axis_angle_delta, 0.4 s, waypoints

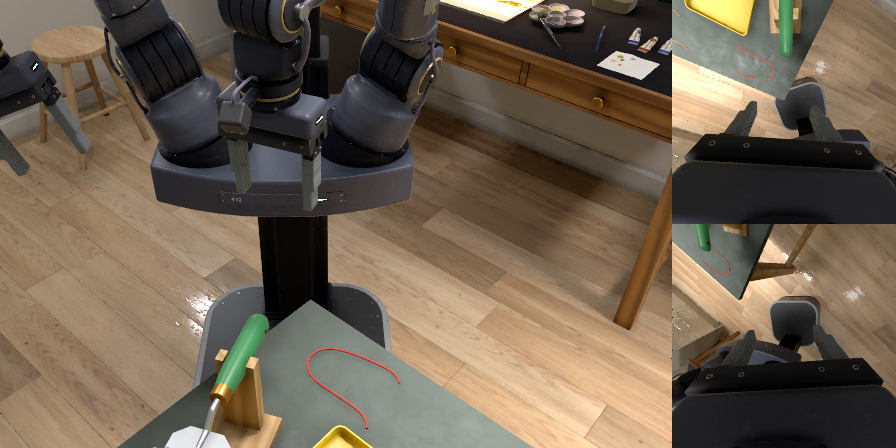R 384 -276 276, -1 36 -93, -1 -93 -36, 83. L 472 16 283, 0 0 -100, -40 -92 0, 76. Base. Camera 1118 72 752, -78 2 -63, 2 100 1

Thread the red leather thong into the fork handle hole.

right position: 10.1 5.8 -6.0; rotation: 1.00 -0.04 -0.04 26.8; gripper: 6.1
left position: 3.0 3.0 -5.0; rotation: -0.01 -0.01 -1.00 29.4; gripper: 4.6
base: 0.0 0.0 0.0
